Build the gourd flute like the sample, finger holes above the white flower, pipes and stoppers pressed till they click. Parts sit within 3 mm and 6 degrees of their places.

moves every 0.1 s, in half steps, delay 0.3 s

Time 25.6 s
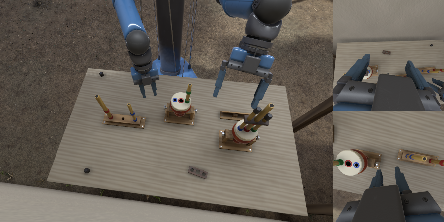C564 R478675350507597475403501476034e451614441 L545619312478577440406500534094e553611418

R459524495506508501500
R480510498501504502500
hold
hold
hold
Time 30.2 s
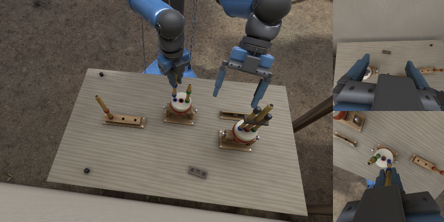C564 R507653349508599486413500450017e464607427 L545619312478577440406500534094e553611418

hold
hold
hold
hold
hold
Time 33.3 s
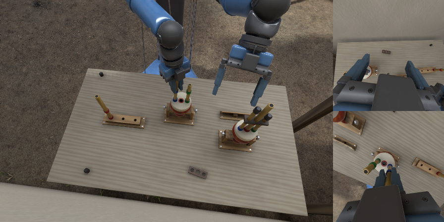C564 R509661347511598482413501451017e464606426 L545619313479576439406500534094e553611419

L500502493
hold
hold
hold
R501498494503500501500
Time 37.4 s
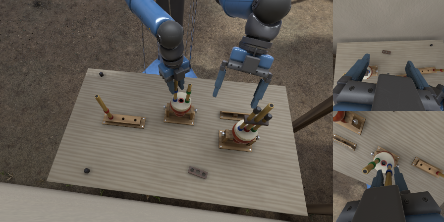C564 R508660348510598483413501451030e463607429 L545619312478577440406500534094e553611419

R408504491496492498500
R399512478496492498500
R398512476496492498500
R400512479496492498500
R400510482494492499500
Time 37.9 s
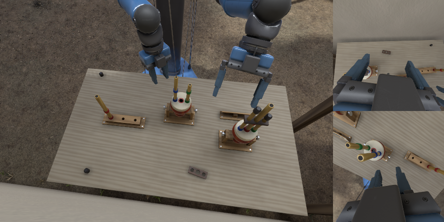C564 R490654354513597481415501447038e454613438 L545619312478577439406500534094e553611419

R400508482493492497500
R398508483495492496500
R399508485496492498500
R401508484494492499500
R405508484494494499500
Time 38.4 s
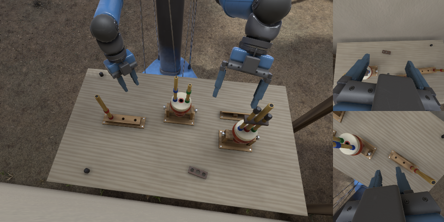C564 R462657348518596478420501441038e446614440 L545619312478577440406500534094e553611418

R412506487496494498500
R433504490497494499500
R454502493497496499500
R477500498
hold
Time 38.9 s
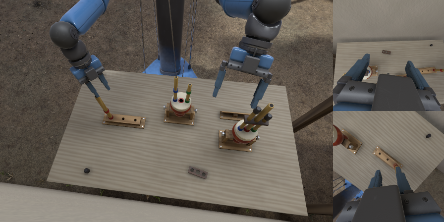C564 R435660344523594475424501435038e438613437 L545619312478577440406500534094e553611419

hold
hold
hold
R503514498
R508530497
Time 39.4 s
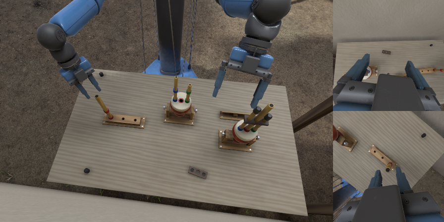C564 R429660343523594474425501433038e436612435 L545619312478577440406500534094e553611419

R510542496501502502500
R509544492
R507536493
R506526494
R503514498
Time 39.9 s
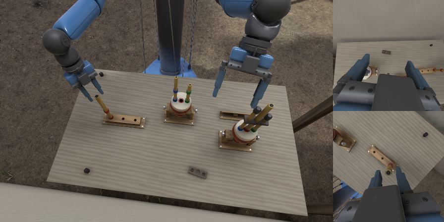C564 R430666343523594475425500434038e436612435 L545619312478577440406500534094e553611419

hold
hold
R500500500500500500462
R500500500
hold
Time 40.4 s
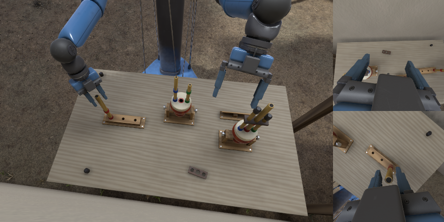C564 R432672341522594475425500434038e437611434 L545619312478577440406500534094e553611418

hold
hold
hold
hold
hold
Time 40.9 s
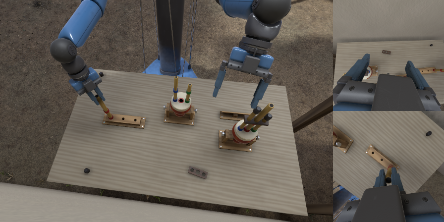C564 R432672341522594475425500434017e437611434 L545619312478577440406500534094e553611419

R500478500
R501454502
R515438509500506500500
R532436518500514500500
R554450530500524500500
R574466539500532500500
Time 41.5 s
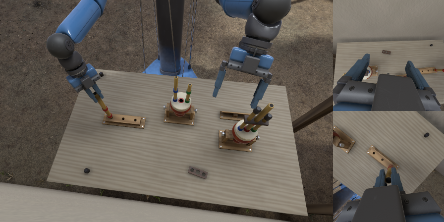C564 R432666341522594474424500435017e437612434 L545619312478577440406500534094e553611419

R583474538500534500500
R584472533499534498500
R584470526501536497500
R586470522502536499500
R586468517500536500500
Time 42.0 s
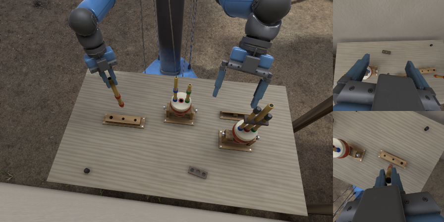C564 R450654350514594469410499457017e443615445 L545619312478577440406500534094e553611418

R589466515499536498500
R590466512501536497500
R589464511502536499500
R591464510500536500500
R590464505500534500500
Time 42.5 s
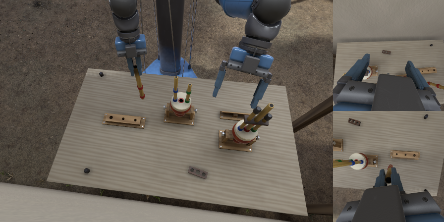C564 R474645356503594466400500490017e448615448 L545619312479577440406500534094e553611419

R590464501502534499500
R591462498501536497500
R591460495499536498500
R586464487500534500500
R558486471500526500500
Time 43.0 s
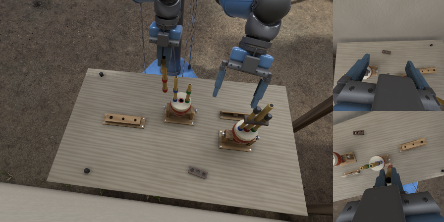C564 R499635357492594467403500524017e461612438 L545619312479577440406500534094e553611419

R524510459499516498500
R499522461499508498500
R485520469
R488512484
hold
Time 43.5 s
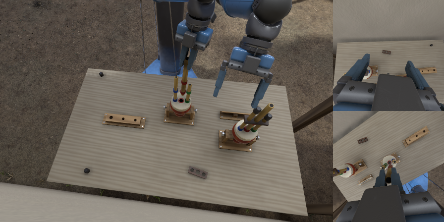C564 R515632350484594470412500547017e475603427 L546619312478577440406500534094e553611419

hold
hold
R500500500
L500500500
hold
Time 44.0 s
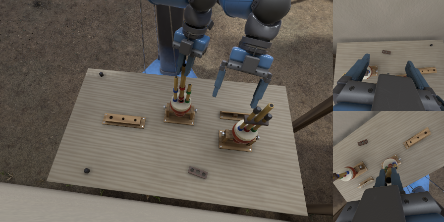C564 R513634347484594470412500547017e475602425 L545619312478577440406500534094e553611419

hold
hold
R502502499
R501506497
R501508497
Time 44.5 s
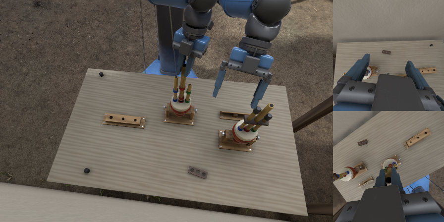C564 R513634347484594470412500547017e475602425 L545619312478577440406500534094e553611419

R499510498
R500510500
R500510500
R500510500502498499500
R498510501
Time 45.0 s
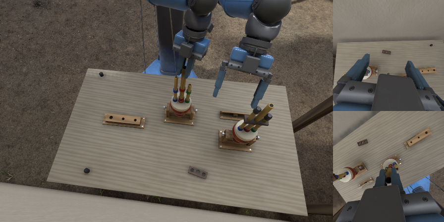C564 R513636346484594470412500547017e475602425 L545619312478577440406500534094e553611419

R497510499502498499500
R499510498502498499500
R499510498
R500510500
R500514500
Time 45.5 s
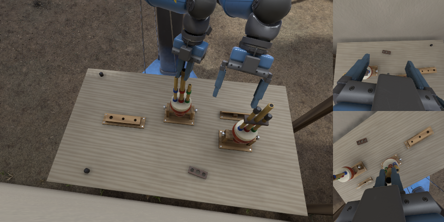C564 R513639346485594471411500546017e474602425 L545619312478577440406500534094e553611419

R500520500
R499524498
R499528498
R498534497
R498538497
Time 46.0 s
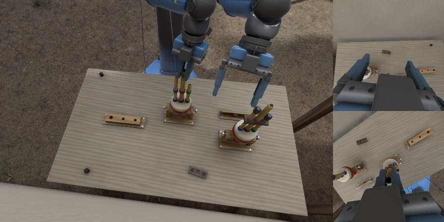C564 R513639346485594470411500546017e474602425 L545619313478577439406500534094e553611419

R501502494
hold
hold
hold
hold
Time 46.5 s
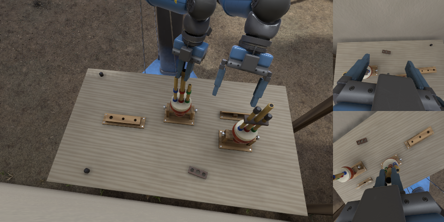C564 R513640346485594471411500546017e474602425 L545619313479577439406500534094e553611419

R501500494500500500500
hold
R500498496
R499492498
hold
